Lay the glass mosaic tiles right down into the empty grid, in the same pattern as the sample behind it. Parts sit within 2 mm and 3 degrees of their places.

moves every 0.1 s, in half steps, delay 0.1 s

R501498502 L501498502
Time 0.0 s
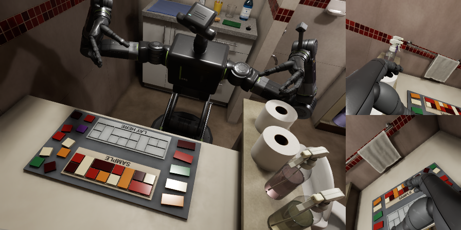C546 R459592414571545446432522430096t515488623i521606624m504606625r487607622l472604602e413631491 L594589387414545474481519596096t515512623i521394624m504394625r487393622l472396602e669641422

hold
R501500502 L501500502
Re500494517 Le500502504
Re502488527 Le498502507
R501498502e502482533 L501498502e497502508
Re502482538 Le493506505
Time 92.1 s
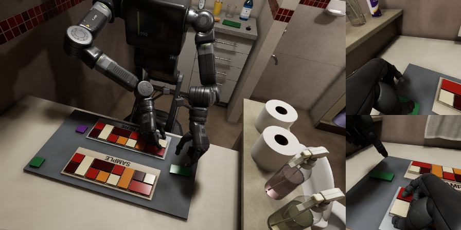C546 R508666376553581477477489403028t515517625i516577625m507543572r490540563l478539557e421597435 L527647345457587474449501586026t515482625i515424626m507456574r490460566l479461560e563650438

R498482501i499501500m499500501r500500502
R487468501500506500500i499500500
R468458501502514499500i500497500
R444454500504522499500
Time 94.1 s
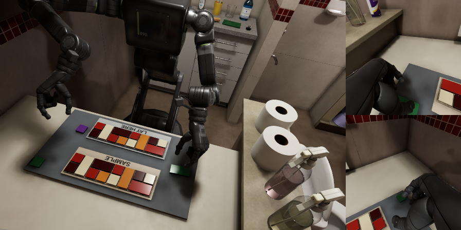C546 R418624367521586453409499458027t515518625i515576625m506543574r490540566l478539559e381568459 L526646345457587474449501586026t515482625i515424626m507456574r490460566l479461560e563650438

R450488498503520501500
R471494498503514501500
R487496501
hold
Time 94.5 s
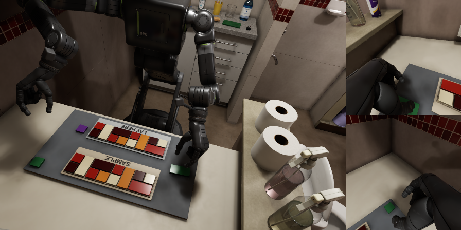C546 R406622366514587452404500473027t515518625i515576625m506543574r490540566l478539559e380567460 L526647345457587474449501586026t515482625i515424626m507456574r490460566l479461560e563650438

hold
hold
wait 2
R503498501
hold
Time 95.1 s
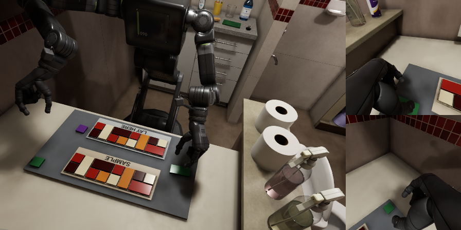C546 R406622366513587452404500473027t515518625i515576625m506543574r490540566l478539559e380567460 L526647345457587474449501586026t515482625i515424626m507456574r490460566l479461560e563650438

R503498501
hold
hold
hold
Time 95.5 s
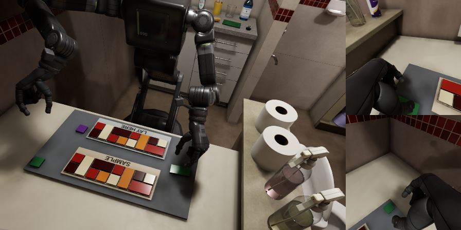C546 R407622366513587452404500473027t515518625i515576625m506543574r490540566l478539559e380567459 L526647345457587474449501586026t515482625i515424626m507456574r490460566l479461560e563650438

hold
hold
hold
hold
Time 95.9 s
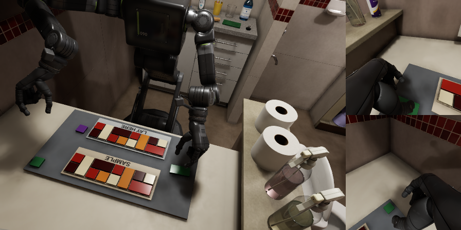C546 R407622366513587452404500473027t515518625i515576625m506543574r490540566l478539559e380567459 L526647345457587474449501586026t515482625i515424626m507456574r490460566l479461560e563650438

done
